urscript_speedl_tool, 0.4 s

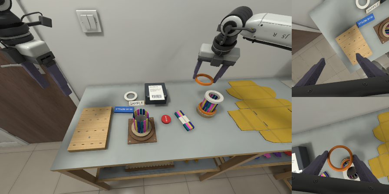R 289 331 456, 10 96 26, 93 0 -36, 83. L -334 275 316, 0 100 0, 93 0 -36, 104. Base. Camera 1321, 0 72 70, 100 0 0

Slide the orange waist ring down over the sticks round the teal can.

speedl(in_tool([-0.206, -0.168, -0.066, 0.00, 0.00, 0.00]), a=5) # right
rq_move(101) # right
speedl(in_tool([0.000, 0.000, 0.000, 0.00, 0.00, 0.00]), a=5) # left
rq_move(48) # left
set_base([0.000, 0.000, 0.000])
